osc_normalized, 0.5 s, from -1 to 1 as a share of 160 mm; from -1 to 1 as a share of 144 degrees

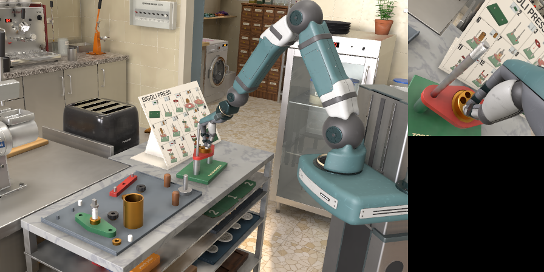R 329 -434 123, 1 -1 -100, 50 -87 1, 0, tips 15 40 124, 17 51 126, 6 44 73. Base. Camera 754 991 670, -26 -91 -33, -96 26 6

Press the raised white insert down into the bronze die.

[-0.005, 0.006, -0.090, 0.000, 0.000, 0.000, 1.00, 0.006, 0.006, 0.002, 0.002, -0.006, 0.000, 0.000, 0.001, -0.025, 0.000, 0.000, 0.000]
